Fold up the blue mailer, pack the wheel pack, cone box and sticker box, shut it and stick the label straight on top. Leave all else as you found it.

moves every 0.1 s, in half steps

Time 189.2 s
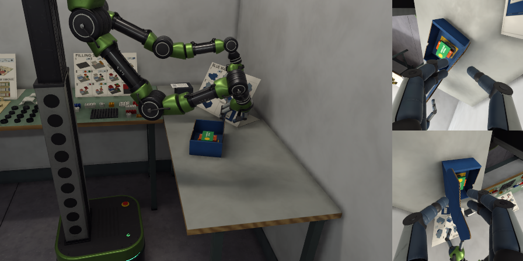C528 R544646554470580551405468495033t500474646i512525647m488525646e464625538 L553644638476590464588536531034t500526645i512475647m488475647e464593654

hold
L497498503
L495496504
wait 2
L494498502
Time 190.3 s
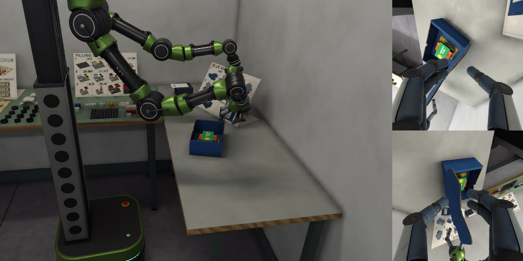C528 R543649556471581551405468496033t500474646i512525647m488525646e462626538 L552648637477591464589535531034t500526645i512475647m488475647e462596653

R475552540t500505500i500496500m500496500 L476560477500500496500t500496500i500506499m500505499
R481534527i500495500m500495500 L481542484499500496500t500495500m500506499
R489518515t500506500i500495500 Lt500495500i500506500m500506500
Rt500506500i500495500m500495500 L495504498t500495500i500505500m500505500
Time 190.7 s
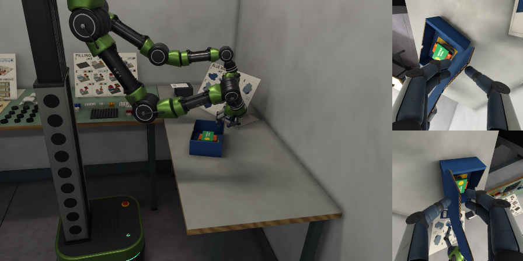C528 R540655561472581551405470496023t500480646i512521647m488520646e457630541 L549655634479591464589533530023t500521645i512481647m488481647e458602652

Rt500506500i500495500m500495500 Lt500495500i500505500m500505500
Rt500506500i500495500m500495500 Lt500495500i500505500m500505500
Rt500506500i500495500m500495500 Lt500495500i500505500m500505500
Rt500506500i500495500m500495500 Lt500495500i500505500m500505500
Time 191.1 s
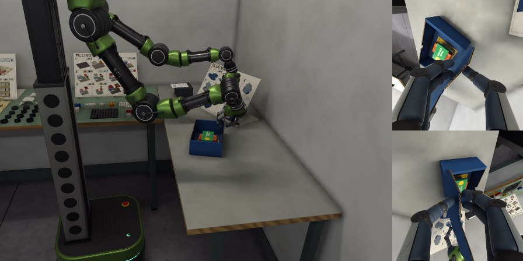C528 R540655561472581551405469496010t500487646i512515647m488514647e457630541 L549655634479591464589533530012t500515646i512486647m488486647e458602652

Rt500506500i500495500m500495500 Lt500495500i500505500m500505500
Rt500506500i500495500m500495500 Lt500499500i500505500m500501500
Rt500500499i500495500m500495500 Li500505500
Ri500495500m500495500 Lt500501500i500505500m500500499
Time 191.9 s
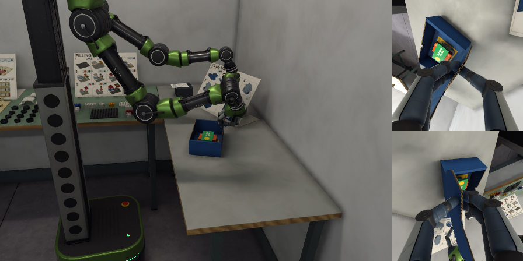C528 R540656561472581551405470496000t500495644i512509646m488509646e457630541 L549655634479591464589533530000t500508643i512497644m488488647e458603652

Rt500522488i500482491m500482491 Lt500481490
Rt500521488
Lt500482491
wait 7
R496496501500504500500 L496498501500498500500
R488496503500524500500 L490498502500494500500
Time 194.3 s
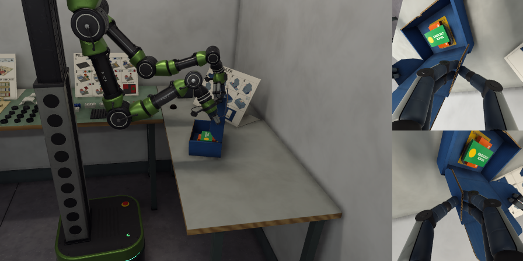C528 R531655567536582545460470587000t500494644i512509646m488508646e427642549 L540655631505591459555532577000t500509644i512496645m488492646e444619648

R493500531501570497500 L484500476497430499500i500515491m500515493
R496500532501570497500 L488500475497428499500
R496500534502570499500 L490500474497428499500
R496500534502570499500 L490500474499430498500
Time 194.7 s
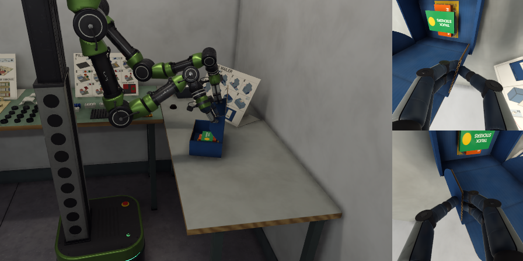C528 R531655571553581526499471596000t500494644i512509646m488508646e426642552 L539655627522591464518533593000t500509644i512496644m488492646e440622644

R497500531501566497500 L490500474499434498500
R498498522501548497500 L491500482499454498500
R497498514 L494498490500474500500
Lt500483491i500517490m500514493
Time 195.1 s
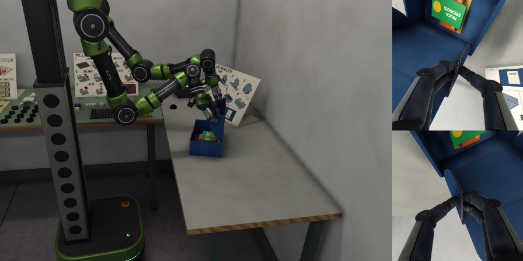C528 R531655574559580508528470591000t500494644i512509646m488509646e430641556 L538655624533590472489533594000t500509644i512496645m488492646e439622641

R498498505
hold
R496500506 L496500500499502498500
R483506507499500487500 L483506500497502486500
R469512508496500474500 L468512502495502472500
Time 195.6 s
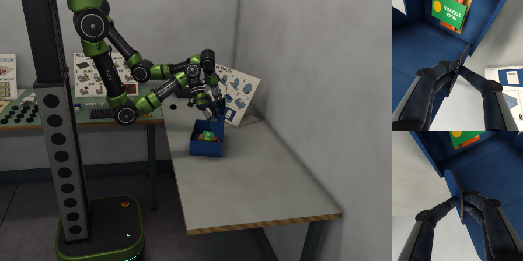C528 R531656574560579508528470591000t500494644i512509646m488509646e429641556 L538655624535590472490533594000t500509644i512496645m488492646e438623641

R456518509493498462500 L456518503493500462500
R451522511494498457500 L450520505494500457500
R453526512495498457500 L452524504492500458500
R457530511495498457500 L457528505494502457500
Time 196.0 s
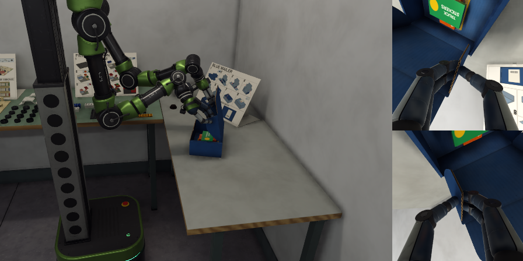C528 R524659575577564505521468592000t500494644i512509646m488509646e412644550 L531658625554579470498537593000t500509644i512496644m488492646e421634645

R461532509496498458500 L460532503494502457500
R463536509494498459500 L460534503494500457500
R465536510494500457500t500519490m500481490 L462534502494500457500
R467540509494498457500 L462538502494500457500
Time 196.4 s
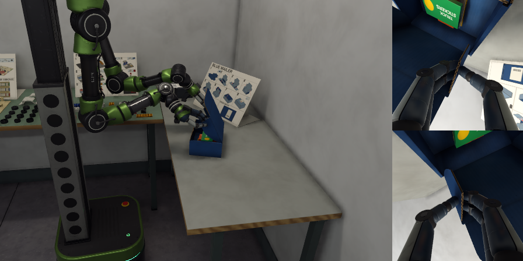C528 R518664576590543503513467593000t500494644i512509646m488509646e399644542 L525664626572562468507539592000t500509644i512496644m488492646e402641649

R469542508494498457500 L467540503493502455500
R471544507494498457500 L468542502493502455500t500483492i500518489
R475546508494498457500 L471544503493502455500
R477548507495498457500 L475544502494500457500
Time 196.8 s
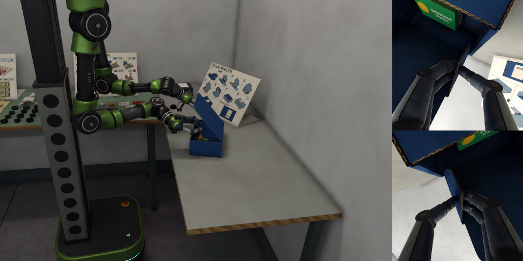C528 R513670577598519502504468595000t500494644i512509646m488508646e395643536 L520670627585541466517539590000t500509644i512496644m488492646e387644652

R481550506494498459500 L477546501494500457500
R483548505495498461500 L480544499492502460500
R489534504495498472500 L484532498494504470500
hold
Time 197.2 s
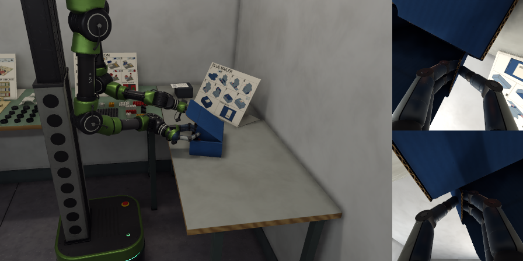C528 R511676577600498502497470595000t500494644i512509646m488509646e396643536 L517676627591522465525537589000t500509644i512496644m488492646e380644654

R497506503
hold
L498500494500500500500
hold
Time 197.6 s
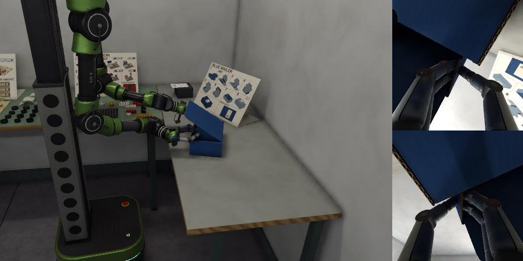C528 R510677577600494503496471596000t500494644i512509646m488508646e397643537 L517677627592517464528537589000t500509644i512496644m488492646e379644654

hold
hold
Rt500514493i500486493m500485492 Lt500487495i500514492m500510496
Rt500505498i500495498m500495498 Lt500496499i500505498m500503499
Rt500499500i500501500m500501500 Lt500501500i500499500m500499500
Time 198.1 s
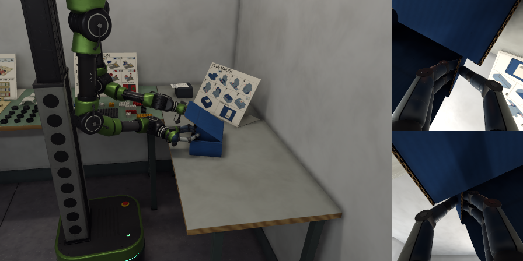C528 R510677577600494503495471596000t500493645i512509646m488509646e397643537 L517677627592517465527537589000t500510644i512495645m488492646e379644654

Rt500498500i500502500m500502500 Lt500502500i500498500m500498500
Rt500497500i500503500m500503500 L499500498t500503500i500497500m500497500
Rt500497500i500504500m500504500 Lt500503500i500496500m500496500
Rt500486500i500512500m500512500 Lt500513500i500485501m500487500
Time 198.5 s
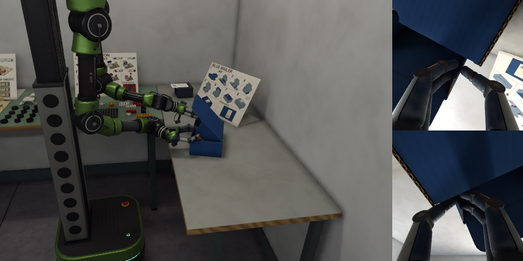C528 R510678577600494503495471596007t500489645i512513646m488513646e397643537 L517677627592517464527537589007t500514645i512492645m488488646e379644654

Rt500479499i500514500m500514500 Lt500518500i500483501m500486500
Rt500479499 Lt500518500i500485501
Rt500485499 Lt500512500m500494501
Rt500498500 Lt500500501m500497501
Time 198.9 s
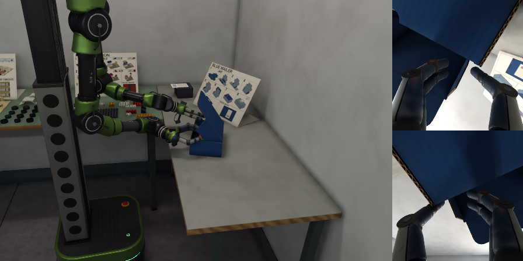C528 R510678577600494503495471596042t500466644i512525646m488525646e397643537 L517677627592517464528537589041t500533645i512475646m488475646e379644654

Rt500505501 Lt500495501
R496500500 L496498501m500499500
R494500500t500504501 L494498502
R489500500 L489496504
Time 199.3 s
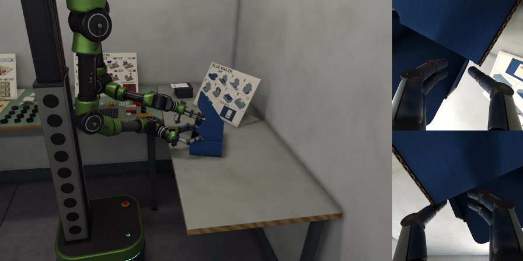C528 R510678577600494503495471596037t500472645i512526646m488526647e397643537 L516677627592517464528537589036t500528646i512475646m488474647e379644654

R476500499t500501500 L477494507t500499500
R461500499 L462492513
R442502500 L447488519
R435502498 L441488524
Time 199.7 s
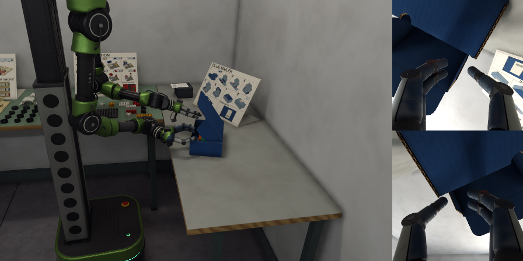C528 R503678577600495503495471596036t500473645i512526646m488526647e395642533 L510676629592518464527537589036t500527646i512475646m488474647e374644656

R450502499 L454490519
hold
hold
hold
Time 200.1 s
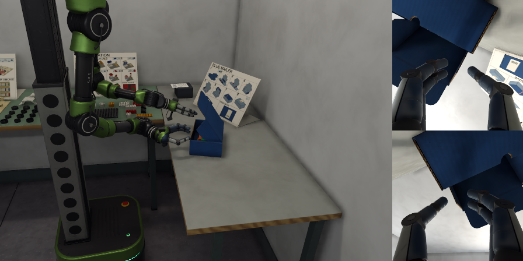C528 R498678577600494503495471596036t500473645i512526646m488526647e394642530 L506675631592517464528537589036t500527646i512475646m488474647e368643657

hold
R498498501
hold
L497498499
